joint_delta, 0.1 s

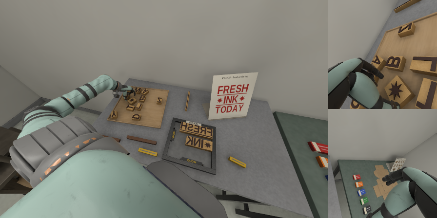R joints 154 78 -109 95 -128 131 -153, 399 -302 1460, 0 0 -100, 77 -64 0, 81, tips 13 -10 103, 18 89 104, 3 90 105. L joints -14 67 9 92 95 -56 -5, 366 550 937, 0 0 -100, -99 15 0, 37, tips 12 -5 105, 12 -73 105, 6 -36 62. Torso joints 349. Base. Head 35 50. Camera 72 46 1473, 50 37 -79, 58 -81 -2

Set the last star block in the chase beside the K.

L500500499502496501503501t500500500i500500500m500500500 B500500500 E500500
